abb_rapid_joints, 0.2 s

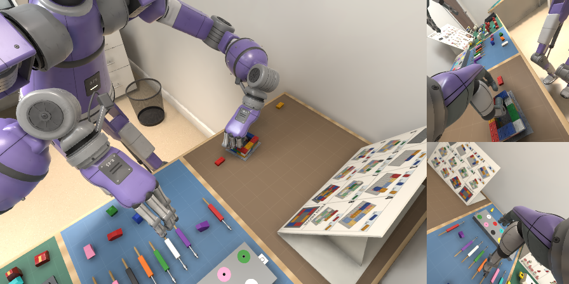R joints 69 62 -34 143 -129 97 -119, 419 -206 225, 0 0 -100, 100 0 0, 96, tips 15 -12 123, 21 106 124, 4 106 125, -13 107 122. L joints 60 49 -46 102 89 -73 -65, 418 156 37, 1 0 -100, 14 99 0, 9, tips 18 -29 106, 18 -63 108, 7 -44 68, -11 -42 60. Torso joints 404. Base. Camera 658 -331 655, -37 55 -75, 85 52 -4
T_ROB_R: MoveAbsJ [69.3,62.1,-33.9,143.3,-129.1,96.6,-119.5], vmax, fine, tool0;
T_ROB_R: g_MoveTo 96.0;
T_ROB_R: Set_thumb [14.9,-12.0,123.1];
T_ROB_R: Set_index [21.1,105.6,124.2];
T_ROB_R: Set_middle [3.9,106.3,125.3];
T_ROB_R: Set_ring [-12.6,106.7,121.6];
T_ROB_L: MoveAbsJ [60.2,49.3,-45.7,102.0,88.7,-73.4,-64.9], vmax, fine, tool0;
T_ROB_L: g_MoveTo 9.3;
T_ROB_L: Set_thumb [18.3,-29.2,106.5];
T_ROB_L: Set_index [18.3,-63.4,107.8];
T_ROB_L: Set_middle [6.7,-43.7,67.9];
T_ROB_L: Set_ring [-10.7,-42.0,59.9];
Set_torso [404.2];
Set_base [0.0,0.0,0.0];

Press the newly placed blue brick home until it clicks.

T_ROB_L: MoveAbsJ [59.5,49.8,-45.4,102.9,88.1,-72.2,-63.0], vmax, fine, tool0;
T_ROB_L: g_MoveTo 6.6;
T_ROB_L: Set_thumb [17.3,-32.2,106.5];
T_ROB_L: Set_index [18.3,-60.4,107.8];
T_ROB_L: Set_middle [5.7,-43.7,74.0];
T_ROB_L: Set_ring [-9.7,-40.0,65.9];
Set_base [0.1,0.0,0.0];
